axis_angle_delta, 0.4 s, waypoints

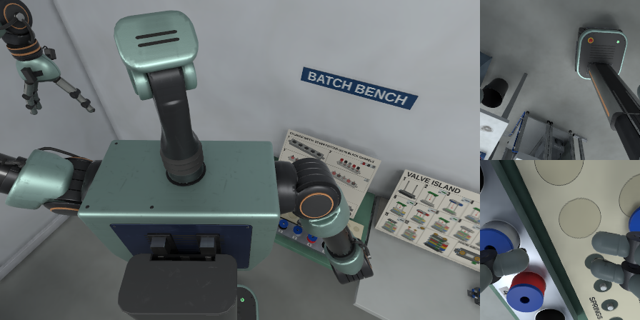R 330 -393 857, 0 0 -100, 69 -72 0, 46, tips 0 -32 130, 12 31 131, -12 31 131. L 338 392 1446, 0 0 -100, 0 -100 0, 126, tips 0 75 145, 12 -74 147, -12 -74 147. Base. Camera -235 -92 1882, 66 0 -75, 0 -100 1

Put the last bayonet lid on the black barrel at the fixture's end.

right position: 5.9 -5.4 -0.4; rotation: 0.00 0.00 1.00 38.6; thumb: 0.0 -0.1 0.0; index: 0.0 0.0 0.0; middle: 0.0 0.0 0.0
left position: 0.0 0.0 0.0
base: 0.0 0.0 0.1
